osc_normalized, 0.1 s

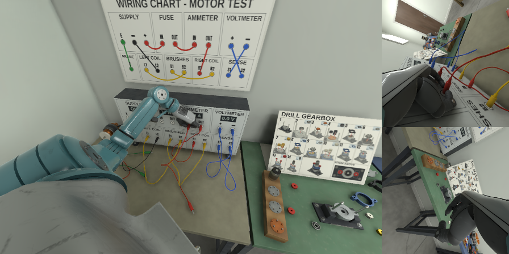R 375 -372 163, 30 -25 -92, 66 75 0, 11, tips 18 28 106, 17 66 108, 6 43 74. L 468 452 182, 37 19 -91, -45 89 1, 5, tips 22 -33 106, 18 -63 108, 6 -44 63. Base. Head 46 40. Camera 96 60 633, 53 55 -64, 72 -70 0

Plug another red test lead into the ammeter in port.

[0.000, 0.000, 0.000, 0.000, 0.000, 0.000, 0.76, 0.000, 0.000, 0.000, 0.000, 0.000, 0.000, 0.000, 0.000, 0.000, -0.001, -0.002, -0.002, 0.000, 0.000, 0.000, 0.76, -0.014, 0.009, 0.000, 0.000, 0.000, 0.000, -0.001, -0.002, 0.042, 0.000, 0.000, 0.000, 0.000, 0.000]
